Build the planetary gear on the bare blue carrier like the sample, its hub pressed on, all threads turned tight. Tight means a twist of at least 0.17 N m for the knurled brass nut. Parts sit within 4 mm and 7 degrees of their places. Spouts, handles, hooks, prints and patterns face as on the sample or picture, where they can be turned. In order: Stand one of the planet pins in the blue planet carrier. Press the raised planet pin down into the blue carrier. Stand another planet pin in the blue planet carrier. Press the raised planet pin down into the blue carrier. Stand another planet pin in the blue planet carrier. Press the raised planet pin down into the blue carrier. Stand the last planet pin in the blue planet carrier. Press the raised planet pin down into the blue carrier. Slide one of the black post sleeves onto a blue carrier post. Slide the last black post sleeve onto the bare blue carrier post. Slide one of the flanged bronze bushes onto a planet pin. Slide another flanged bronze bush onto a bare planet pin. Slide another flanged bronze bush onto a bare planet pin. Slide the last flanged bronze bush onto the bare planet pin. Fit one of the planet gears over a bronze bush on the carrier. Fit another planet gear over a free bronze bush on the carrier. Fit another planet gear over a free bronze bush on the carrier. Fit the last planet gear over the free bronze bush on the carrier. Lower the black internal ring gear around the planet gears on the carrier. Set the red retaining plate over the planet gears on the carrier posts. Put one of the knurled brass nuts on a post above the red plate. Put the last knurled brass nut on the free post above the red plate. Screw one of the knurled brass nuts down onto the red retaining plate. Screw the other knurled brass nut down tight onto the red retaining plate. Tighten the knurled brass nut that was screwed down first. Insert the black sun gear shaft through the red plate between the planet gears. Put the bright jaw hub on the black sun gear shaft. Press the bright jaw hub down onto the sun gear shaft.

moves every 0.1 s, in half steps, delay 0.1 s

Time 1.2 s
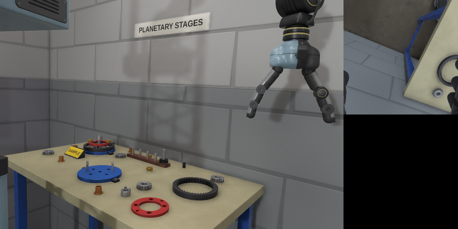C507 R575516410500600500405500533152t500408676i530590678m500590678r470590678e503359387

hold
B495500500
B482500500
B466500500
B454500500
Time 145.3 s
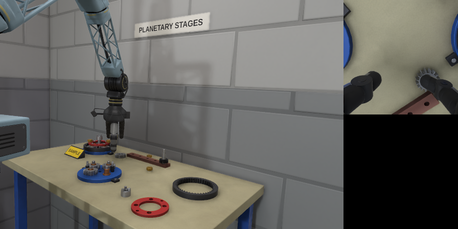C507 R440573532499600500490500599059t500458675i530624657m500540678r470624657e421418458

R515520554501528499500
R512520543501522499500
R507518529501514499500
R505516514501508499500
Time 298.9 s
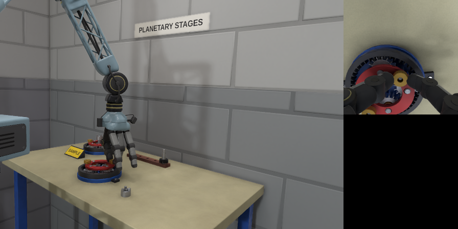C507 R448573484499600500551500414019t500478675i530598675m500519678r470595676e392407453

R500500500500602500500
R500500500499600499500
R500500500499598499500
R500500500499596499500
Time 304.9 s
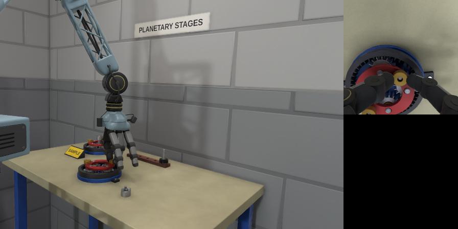C507 R448572484499600500551500414018t500478675i530606670m500519678r470607670e392406452

R500502500500602500500i500503498
R499502501499598499500e444530527
R499502501499596499500i500502499r500501499
R499502501500596500500
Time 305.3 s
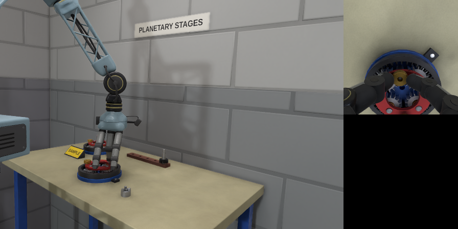C507 R448572484500600500480500402018t500478675i530609668m500519678r470609668e381412458

R500502500500584500500
R500502500500560500500r500501500
R500500500500534500500
hold
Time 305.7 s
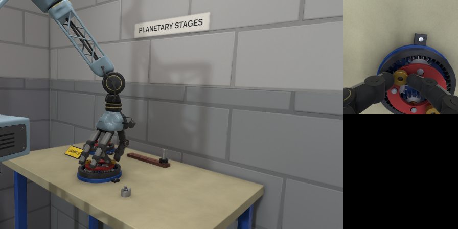C507 R447572484500600501437501422017t500478675i530610668m500519678r470611668e375415460

hold
hold
R500502500500486500500t500502500m500494498
R501502501500470500500t500501500m500498499
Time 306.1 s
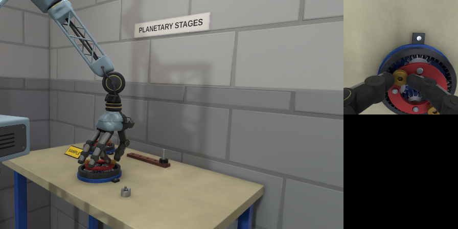C507 R447572484500600501440501420017t500478675i530610668m500518678r470611668e376415460

R501502501500442500500t500499500m500501500
R500502500500418500500e532482487
R501502499500404500500t500498500
R500502500500402500500m500501500
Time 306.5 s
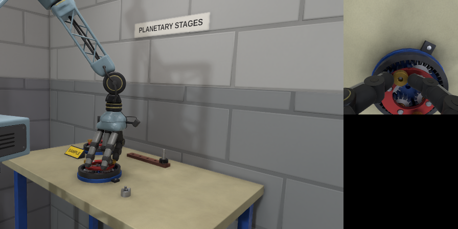C507 R448572484500600500489500401021t500477675i530610668m500521678r470610668e382411457

R501500501500400500500t500497500m500502500
R501498499500398500500t500495500m500504500
R500498500500396500500t500497500m500503500
R500500500500394500500i500505496m500503500r500505496
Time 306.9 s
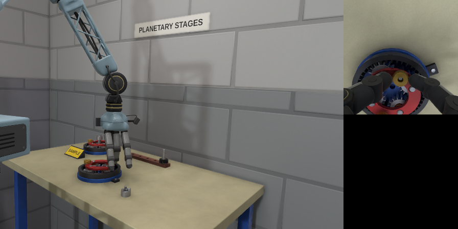C507 R448572484500600500560500420028t500473675i530610668m500524678r470610668e392406452

R501500501500392500500i500509493r500509493
R500500500500392500500t500499501i500511492r500511492
R500498500500392500500i500509493r500509493
R500498500500392500500
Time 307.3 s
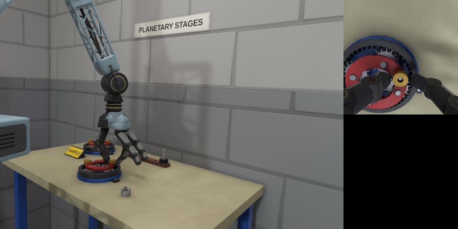C507 R448573484500600500597500477030t500472675i530621661m500525678r470621660e400403449

R500500500499394501500i500503497r500502498
R500500500500394503500r500504496
R500500500501392501500
R500500500500392500500
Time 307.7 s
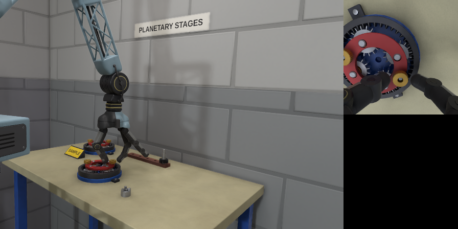C507 R448573484500600500579500562031t500472676i530624657m500525678r470622660e413401442

R500500500500394500500
R500500500500394500500
R501498499500392500500
R499498499500392500500
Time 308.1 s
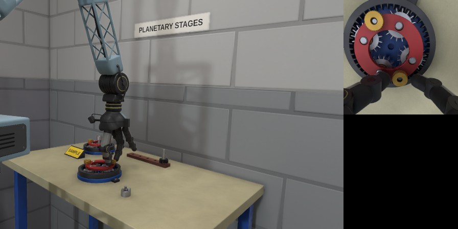C507 R448573484501600500511500599031t500472676i530625657m500525678r470622660e422400437

R497500500500394500500
R500500500500394500500t500501500m500499500r500503497
R501500499500396500500t500504500m500495500
R501500499500402500500t500505500m500494500
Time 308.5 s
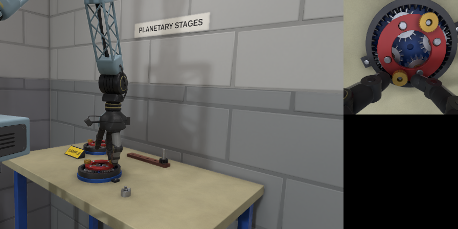C507 R448573484501600500437500578028t500473676i530625657m500524678r470621660e432400432

R499500499500424500500t500505500m500494500e530504486
R500500500500450500500t500505500m500494500
R500500500500484500500t500505500m500499499
R500502500499514501500t500502499m500495498
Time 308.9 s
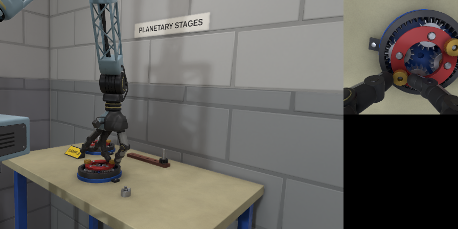C507 R448573483501600500412500548020t500477676i530625657m500521679r470621661e436401430

R500502500499548501500t500505498i500495505m500489496r500501499
R500502500500576500500t500508497i500493506m500483494r500497503
R499500499500596500500t500509497i500493506r500493505
R499500499500606500500i500490508m500484494r500492506
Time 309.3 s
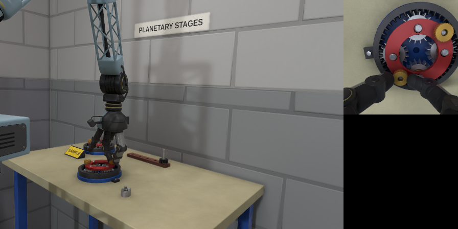C507 R448573484500600500438500578018t500478676i530619662m500519678r470618663e433400432

R500502500500608500500i500493505m500485495r500492506
R500500500500608500500t500505498i500497502m500491497r500492505
R500500500500608500500t500504499i500502499m500492498r500499501
R500502500500608500500i500506496r500503498
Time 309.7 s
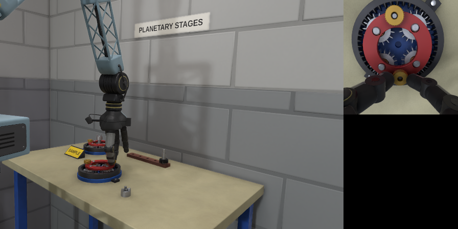C507 R448572484500600500522500598018t500478676i530608670m500519678r470608670e421400438

R500502500500608500500i500507495r500503497
R500502500500608500500t500505498m500492497r500505496
R500502500500608500500
R500502500500608500500
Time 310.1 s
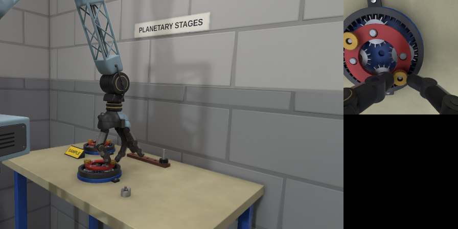C507 R448572484500600500585500552018t500478676i530615665m500519678r470610669e412401443

R499502499500608500500i500501499
R500500500500608500500
R500500500500608500500
R500502500500606500500e442518529
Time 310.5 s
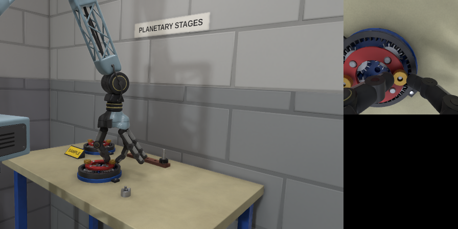C507 R448572484499600500597501475017t500478675i530613667m500518678r470611668e403403447

R499502499499606499500r500505496
R497502500499608499500i500504497
R499502499500606500500
R500502500500604500500t500503499
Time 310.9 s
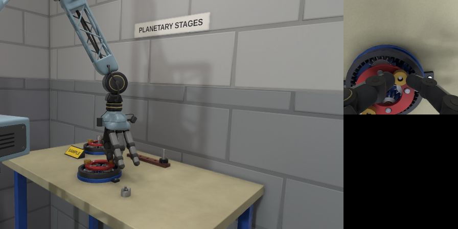C507 R448572484499600500551501414016t500479675i530615666m500518678r470612667e391407453

R500502500499602499500
R499504501499600499500
R497502500500598500500
R499502499500596500500
